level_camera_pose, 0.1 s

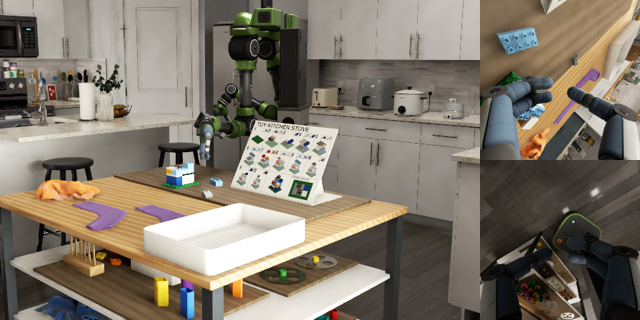R -111 415 3288, 0 100 0, 94 0 35, 21, tips 0 -19 129, 12 18 131, -12 18 131. L -140 401 2351, 2 73 -68, 19 -67 -71, 19, tips 0 19 129, 12 -18 131, -12 -18 131. Base. Camera 1410, 0 18 98, 100 0 0
R472604999500600500594500535021t500500500i500500500m500500500 L465600838502573432519433429019t500500500i500500500m500500500 B500500500

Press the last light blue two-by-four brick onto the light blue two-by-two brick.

L467603837491560420498420440019
